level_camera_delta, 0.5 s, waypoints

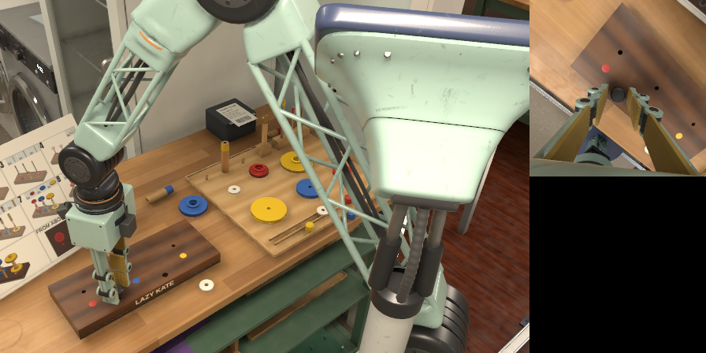R -279 936 806, 0 100 0, 26 0 97, 39. Base. Camera 1012, 2 62 79, 100 -4 0

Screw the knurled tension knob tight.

R500500500500489500485
